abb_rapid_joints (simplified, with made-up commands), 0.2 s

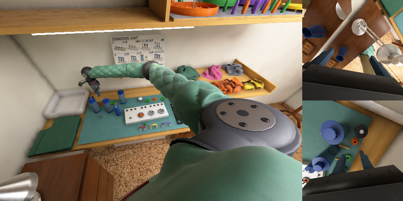R joints 71 28 -85 62 -103 80 -55, 969 -204 155, -1 0 -100, 100 0 -1, 42. L joints 26 106 -21 134 105 -85 38, 471 497 513, 0 0 -100, 0 -100 0, 110. Torso joints 916. Base. Head -43 46. Camera 123 -50 835, 50 -47 -73, -68 -73 1
T_ROB_R: MoveAbsJ [71.5,27.6,-84.7,62.4,-102.9,79.6,-54.9], v10, fine, tool0;
T_ROB_R: g_MoveTo 42.2;
T_ROB_L: MoveAbsJ [26.3,105.9,-20.5,134.4,104.7,-84.5,37.5], v10, fine, tool0;
T_ROB_L: g_MoveTo 110.0;
Set_torso [915.6];
Set_base [0.0,0.0,0.0];
Set_head [-42.8,46.3];

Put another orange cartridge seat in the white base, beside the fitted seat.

T_ROB_R: MoveAbsJ [69.6,24.8,-85.4,57.1,-103.9,76.4,-57.2], v300, fine, tool0;
T_ROB_L: MoveAbsJ [26.4,106.0,-20.5,134.5,104.8,-84.5,37.6], v10, fine, tool0;
Set_head [-42.7,46.3];
